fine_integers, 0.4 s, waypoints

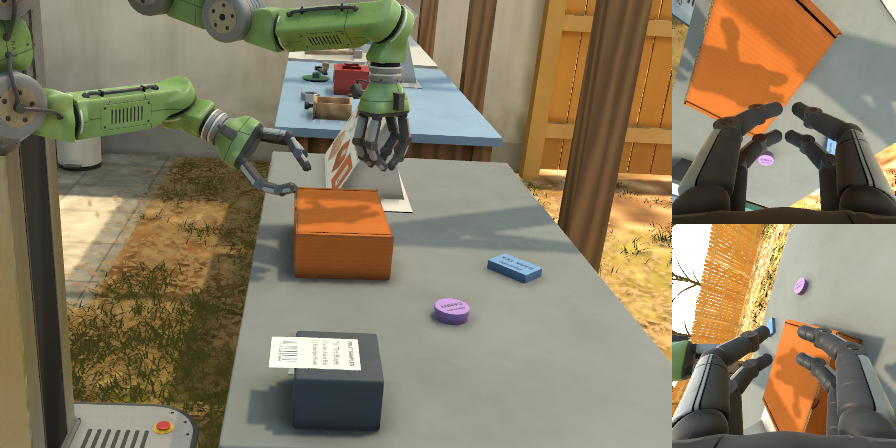R 434 -137 980, 87 -28 -40, -48 -32 -82, 30, tips 19 -23 147, 18 23 147, -18 22 147, -18 -22 147. L 591 -44 983, 3 -6 -100, 82 57 -1, 9, tips 19 16 145, 18 -10 145, -18 -9 145, -18 9 145. Base. Camera 435 -1421 1384, 5 93 -36, 100 -3 6
43383,-13714,97967,-17684,15138,-14014,2995,1882,-2296,14714,1842,2299,14689,-1842,2232,14690,-1842,-2246,14674,59119,-4359,98309,14354,27329,-537,923,1874,1571,14537,1842,-952,14504,-1842,-922,14475,-1842,909,14459,0,0,0

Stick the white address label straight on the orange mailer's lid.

42930,-15673,98847,-15865,12741,-16886,2992,1880,-2315,14719,1842,2336,14716,-1842,2263,14698,-1842,-2276,14682,57596,-5432,100379,18275,25269,-289,1190,1874,1412,14699,1842,-1425,14678,-1842,-1416,14642,-1842,1378,14662,-6,-6,-2
